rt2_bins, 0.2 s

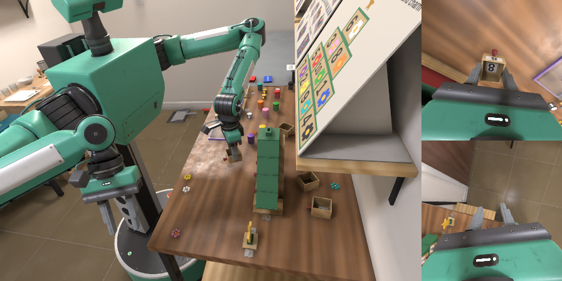R 408 -427 247, 24 -35 -91, -84 -55 -1, 40. L 456 62 63, 0 0 -100, -60 80 0, 47. Base. Camera 781 -629 697, -41 69 -59, 90 41 -14

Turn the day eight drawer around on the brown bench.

0 128 128 128 128 128 128 163 127 127 129 128 127 78 169 128 128 128
